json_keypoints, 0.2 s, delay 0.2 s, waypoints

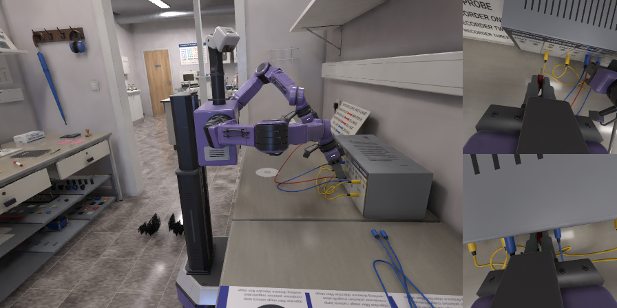R 542 -215 63, 41 -3 -91, -7 -100 0, 11. L 482 -40 172, 42 -3 -91, -7 -100 0, 11. Base. Camera 195 -1191 486, -8 95 -31, 100 7 -6
{"right": {"points": [492.8, -210.7, 172.1, 543.3, -199.0, 62.8, 541.0, -230.1, 62.9]}, "left": {"points": [431.7, -37.0, 281.2, 481.2, -56.2, 172.5, 483.4, -24.8, 172.5]}, "base": [0.0, 0.0, 0.000]}

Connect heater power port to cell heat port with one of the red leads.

{"right": {"points": [499.2, -211.9, 171.4, 552.0, -205.5, 63.4, 550.6, -225.5, 63.3]}, "left": {"points": [432.8, -37.4, 279.4, 483.3, -50.5, 170.8, 484.6, -30.1, 170.9]}, "base": [0.2, 0.0, 0.000]}
